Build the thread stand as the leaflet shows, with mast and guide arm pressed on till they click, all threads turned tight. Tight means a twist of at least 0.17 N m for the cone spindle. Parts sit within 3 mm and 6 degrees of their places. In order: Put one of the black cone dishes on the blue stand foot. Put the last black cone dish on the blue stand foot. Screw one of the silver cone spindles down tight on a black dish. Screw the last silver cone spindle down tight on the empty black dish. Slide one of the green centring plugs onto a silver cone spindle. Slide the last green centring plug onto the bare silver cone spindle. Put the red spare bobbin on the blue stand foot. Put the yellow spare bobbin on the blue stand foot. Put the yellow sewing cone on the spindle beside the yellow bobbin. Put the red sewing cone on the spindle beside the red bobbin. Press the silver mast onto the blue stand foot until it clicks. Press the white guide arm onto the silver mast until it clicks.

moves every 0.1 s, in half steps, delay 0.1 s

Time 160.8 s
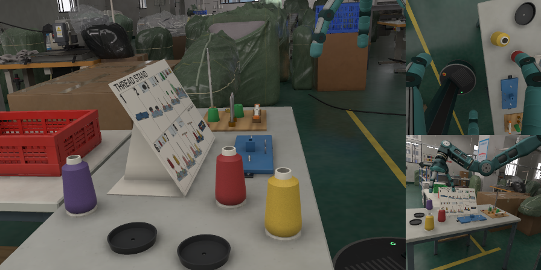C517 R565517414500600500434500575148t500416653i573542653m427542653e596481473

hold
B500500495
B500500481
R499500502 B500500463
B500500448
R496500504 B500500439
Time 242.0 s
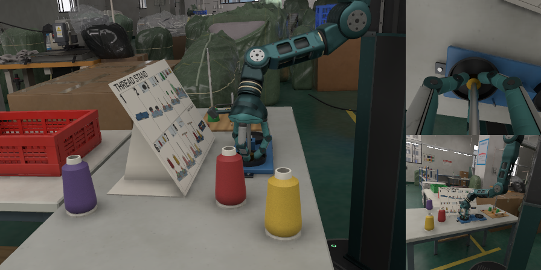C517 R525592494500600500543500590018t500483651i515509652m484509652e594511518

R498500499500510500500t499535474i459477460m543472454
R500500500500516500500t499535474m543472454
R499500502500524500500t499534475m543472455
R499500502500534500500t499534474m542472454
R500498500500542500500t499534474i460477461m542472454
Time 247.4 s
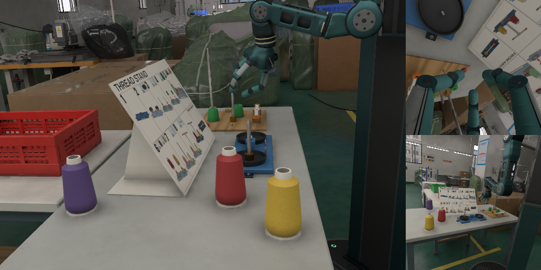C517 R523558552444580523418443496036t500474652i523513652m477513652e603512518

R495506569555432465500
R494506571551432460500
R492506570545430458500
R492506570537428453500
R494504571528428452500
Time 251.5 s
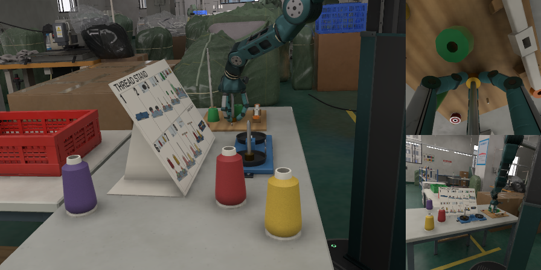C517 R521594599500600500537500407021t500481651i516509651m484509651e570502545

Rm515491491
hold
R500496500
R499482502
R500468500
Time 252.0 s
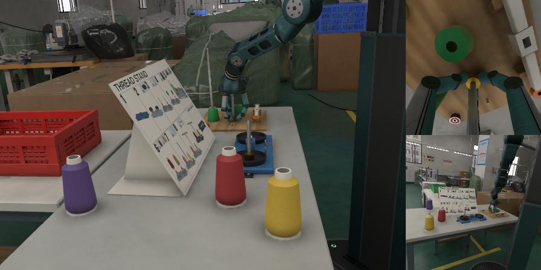C517 R521594599500600500537500407019t500481651i516509651m485509650e570502545

R500462500
R501462498
R500476500
R500492500
hold
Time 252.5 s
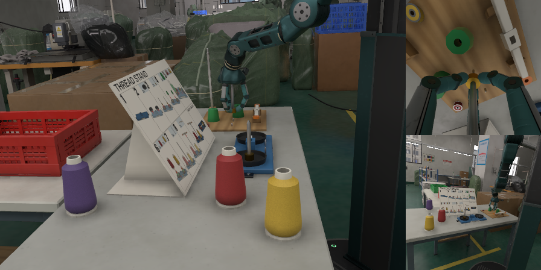C517 R521586599500600500537500407019t500481651i516509651m485509650e574505542

hold
R500498500
R500488500e501490498
R500474500e501474498
R500464500e500462500
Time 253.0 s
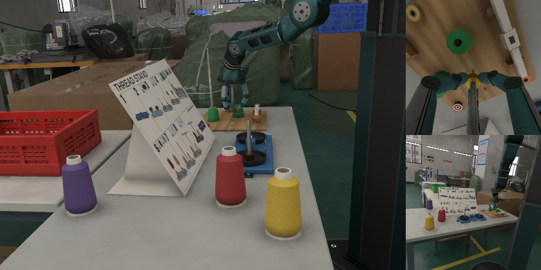C517 R521585599500600500537500407019t500481651i516509651m485509650e574504541

R500466500e500464500
R500478500e500476500
hold
hold
hold
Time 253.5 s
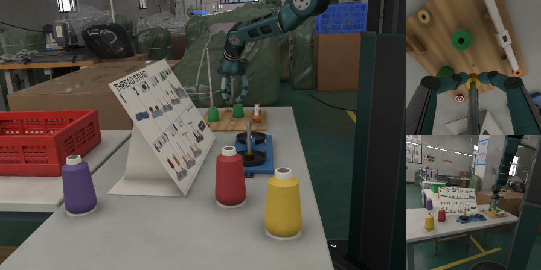C517 R521578599500600500537500407019t500481651i516509651m485509650e574497542

hold
R503504481500494500500
R503510462500488500500
R507516436502480501500
R510518413502472501500
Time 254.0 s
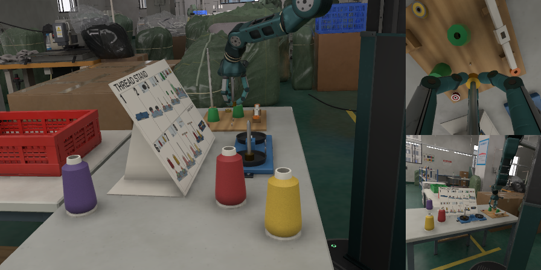C517 R522579595500600500541500409019t500481651i516509651m485509650e576498539

R514516400500468500500
R513512397500468500500
R516508396500466500500i484490490m514491492
R516506396500466500500i485490490m514491492
R518504397500468500500i485490490m514491492
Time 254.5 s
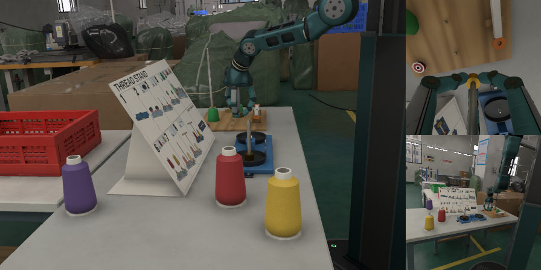C517 R525583568500600502566501425019t500481651i516509651m485509650e591503524

R518502397500468500500i485490491m514491492
R519504398500468500500i485490491m514491492
R518508406498472499500i485490491m514491492
R512514435498480499500i485490491m514491492
R505520462497488501500i485490491m514491492
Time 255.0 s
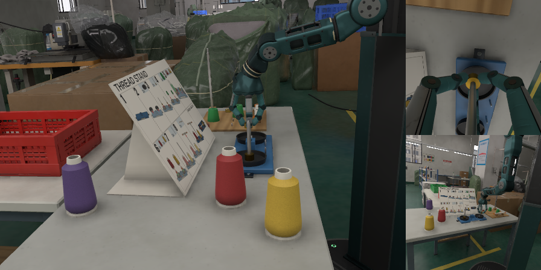C517 R530585541500600503585501447019t500481651i515509650m485509650e606504518

R502516483i485490491m514491492
Ri485490491m514490492
Ri485489491m514490492
R500498500500500500500i485489491m514490492
Ri485489491m514490492
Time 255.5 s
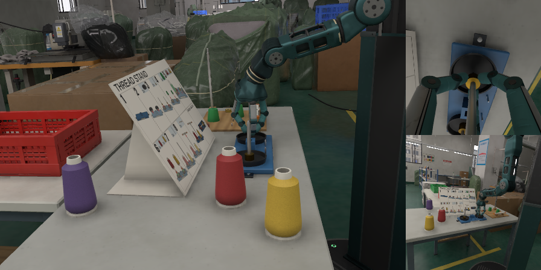C517 R531588536500600502588501452019t500481651i515509650m485509650e607504518

R499500502502500501500i485489491m514490492
R501502503504500502500i485489491m514490492
R501506503i485489491m514490492
R502510501502500501500i485489491m514490492
R502512501i485489491m514490492
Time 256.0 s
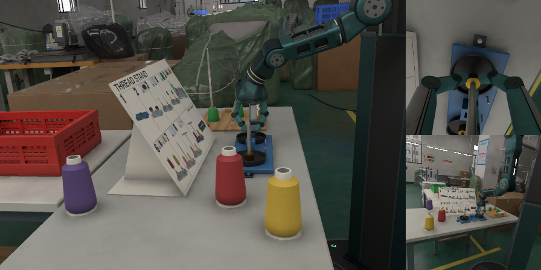C517 R531588536499600504588503452019t500481651i515509650m485509650e607504518

R500512500i485489491m514490492
Ri486489491m514490492
Ri486489491m514490492
Ri485489491m514490492
Ri485489491m514490492
R500500500500504500500i485489491m514490492
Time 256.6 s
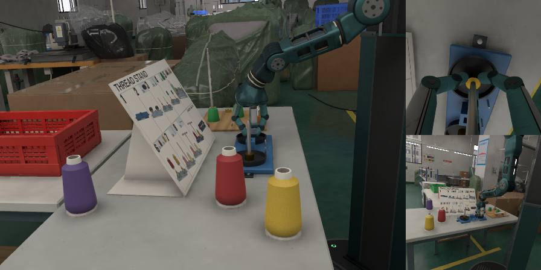C517 R531590536499600504588503452019t500481651i515509650m485509650e606504518

R500500500499530502500i485489491m514490492
R502500501499558502500i485489491m514490492
R500500500499574502500i486489491m514490492
R500502500501588503500i486489491m514490492
R500500500500598504500i486489491m514490492
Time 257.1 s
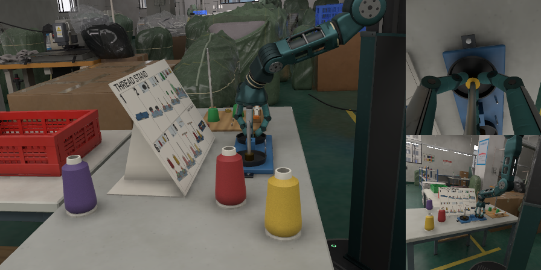C517 R531590536499600503565504424019t500481651i515509650m485509650e602504519

R499500502498604504500i486489491m514489492
R499500502498606504500i486489491m514489492
R500500500498606504500i486489491m514489491
R500500500498604504500i486489491m514489491
R499500502498604504500i486489491m514489491
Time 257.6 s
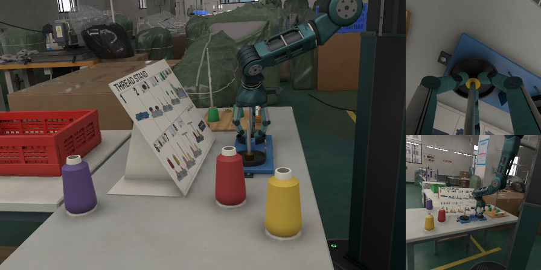C517 R531591536498600504474504404019t500482651i515509650m484509651e586503519

R500500500496606503500i486489491m514489491
R502500501496606503500i486489491m514489491
R502500501498606504500i486489491m514489491
R502500501497606505500i486489491m514489491
R502500501497604505500i486489491m514489491
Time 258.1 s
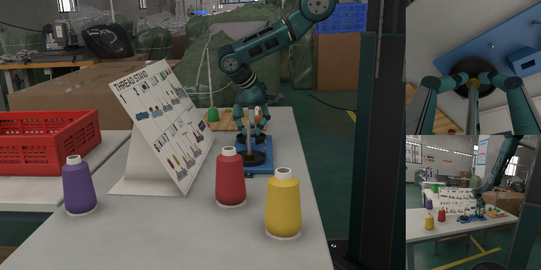C517 R531591536498600505405500469019t500482651i515509650m484509651e572499522

R502500501497604505500i486489491m514489491
R502500501497606505500i486489491m514489491
R500500500497606505500i486489491m514489491
R500502500497604505500i486489491m514489491
R502500501497606505500i486489491m514489491
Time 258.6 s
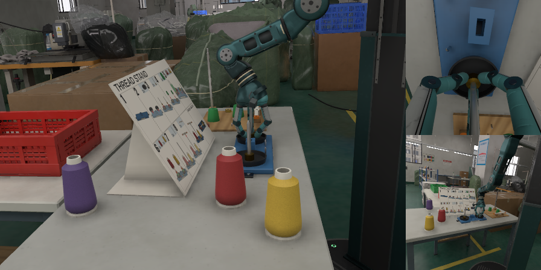C517 R531591536499600505422496563019t500482651i516509650m485509651e573499527

R502500501498606508500i486489491m514489491
R500502500499606506500i485489491m514489491
R500500500499606506500i485489491m514489491
R500500500499606506500i486489491m514489491
R500500500499606506500i485488491m514489491
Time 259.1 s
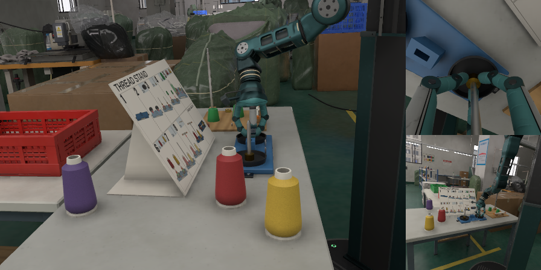C517 R531591536500600504510496599019t500482651i516509651m485509650e586503526

R500500500501606507500i485488491m513489492
R502500501501604507500i485488491m513489492
R502500501501598507500i485488491m514489492
R502502501502594505500t500510495i487490492m512491493
R502502501502582505500t500504498i495496497m505496497
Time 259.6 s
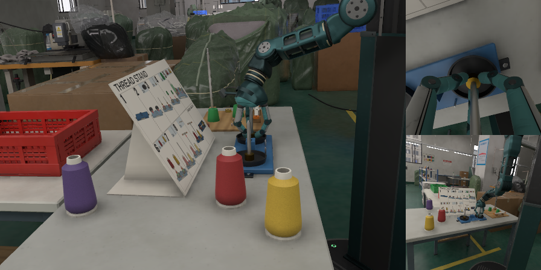C517 R531591536500600503588499548019t500482651i516509651m485509650e601504518

R502500501502566505500t500499500i501500500m499500500
R502500501500558504500
R500500504500550504500t500499500i502501500m498501500
R498500504500530504500t500499499i502501500m498501500
Rt500496500i505503500m496502500
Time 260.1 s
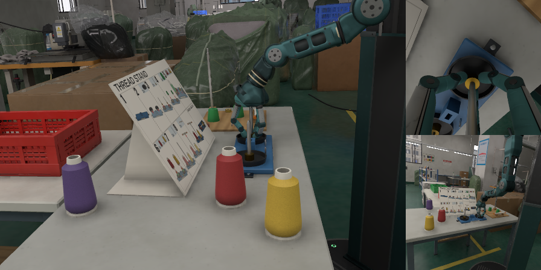C517 R531591536499600503599502487023t500479651i517510651m483510651e607504517

R499500502t500492501i508505501m491505501
Rt500492501i508504501
hold
Rt500497501i503502501
Rm499501501
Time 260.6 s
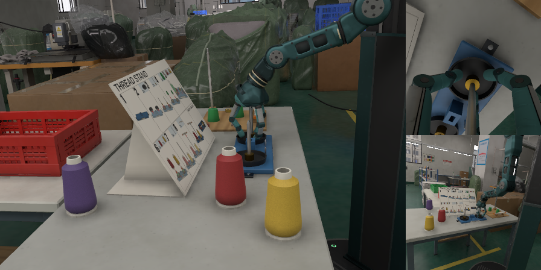C517 R531591537498600504599503483042t500470652i525515652m474515652e607504517

R500500496501486498500
R500500496502464496500
R500500500502448496500
R500500500501442498500
R500500500501430498500
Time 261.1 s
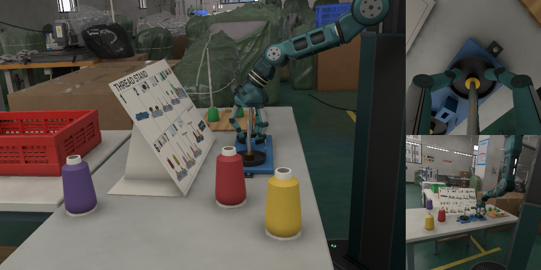C517 R531591536499600504600501506045t500469653i527515652m473516653e606504517

R497500501502416496500
R497500501502404496500
R497500501502396496500
R499500502502392496500
R499500502501392494500
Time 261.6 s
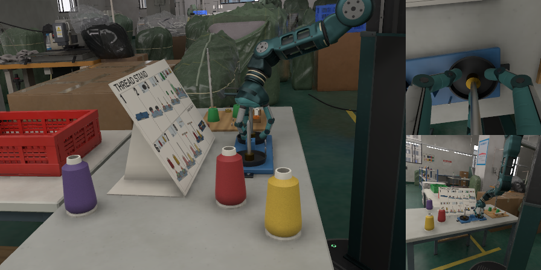C517 R531591536498600505564498577045t500469653i527515652m473515653e597504521

R499500502501392494500
R500500500503392495500
R500500500503392495500
R500500500503392495500
R500500500503392495500
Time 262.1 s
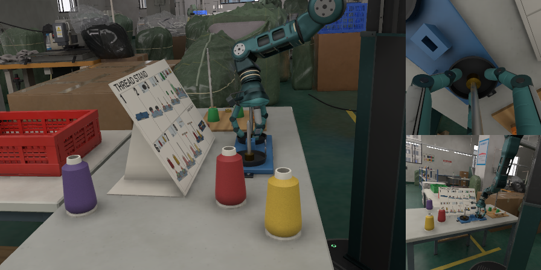C517 R531591536497600504468495595045t500469653i527515652m473515653e581501527

R500500500503392495500
R498500499503394495500
R498500499503394495500
R499500497503392495500
R501500498503392495500
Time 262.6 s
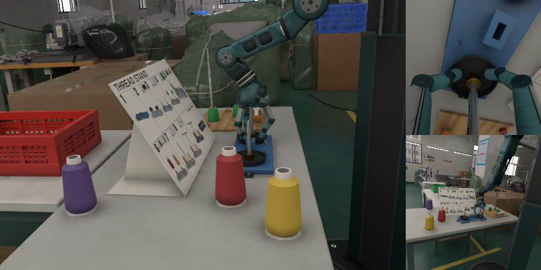C517 R531591536498600504402497522045t500469653i527515652m473515653e570499526

R500500500503392495500
R500500500503392495500
R500500500502394496500
R503500499502394496500
R503500499502392496500
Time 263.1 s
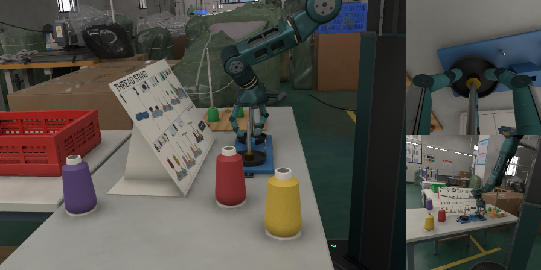C517 R531591536498600503431501428045t500469653i527515652m473515653e577501520

R501500498502392496500
R500500500504394497500
R502500501504394497500
R503500499502394496500
R503500499502400496500
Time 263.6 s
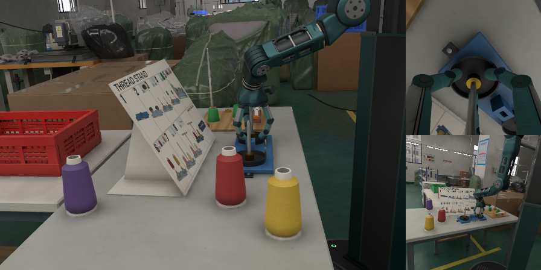C517 R531591536499600504526504404045t500469653i527515652m473515653e595504519

R502502501501408498500t500505500i496498500m504498500
R500502500501424498500m505497500
R500500500501438498500t500505500i496498500
R500500500501444498500t500505500i496498500m505497500
R499500502500458500500t500505500i496498500m505497500
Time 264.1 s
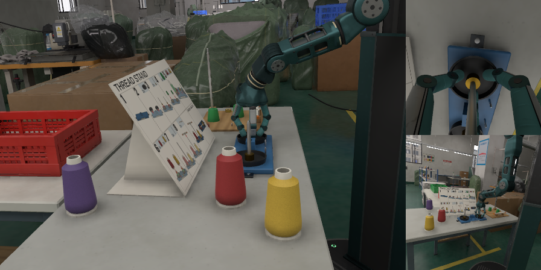C517 R531591536499600504587503451036t500474653i523513652m477513653e606504518

R498500504500478500500t500505500i496498500m505497500
Rt500505500i496497500m505497500
R500500500t500505500i496498500m505497500
Rt500505500i496497500m501500500
R503500499500514500500t500500499i495497500m500500499
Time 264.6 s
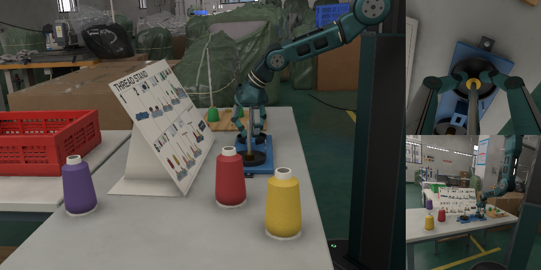C517 R531591536498600504595503469023t500481653i518510653m483510653e607504518

R503502499500536500500t500507497i493496496m510494495
R503502499499552502500t500512494i488493493m516491492
R500500500499558502500
R500500500499572502500t500513494i488493493m515491492
R500500500500590504500
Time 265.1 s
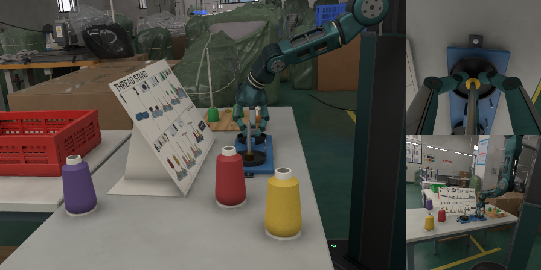C517 R531591536499600504579503439019t500482653i515509652m484509652e605504519

R500500500500602504500t500514494i487492493m516490492
R499498502498606504500t500515492i485491491m517489490
R499498502498608504500t500517492i483490490m519488489
R500500500498608504500t500517491i482489489m520487487
R500500500498608504500i482489489m520487487
